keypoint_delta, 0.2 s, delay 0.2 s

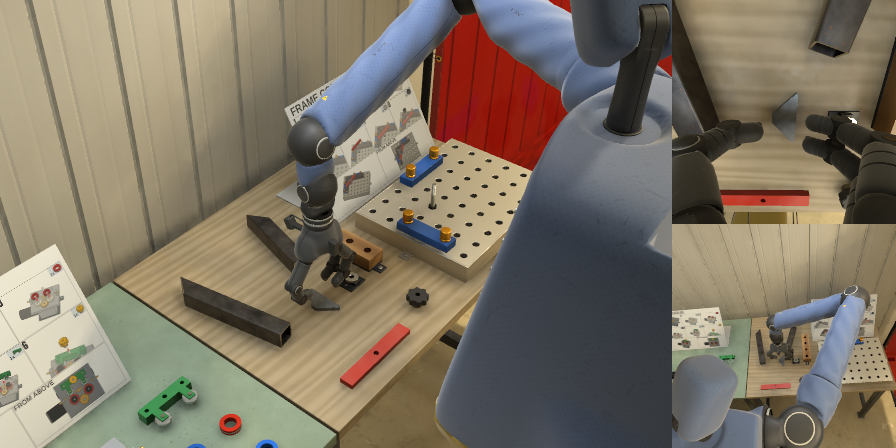R -36 1192 1270, 0 100 0, 68 0 74, 47, tips 0 -36 158, 15 34 160, -15 34 160. Base. Camera 1238, 0 63 78, 100 0 0

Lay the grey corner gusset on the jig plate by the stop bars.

R501527500496500496502500503t500500500i500500500m500500500 B500500500
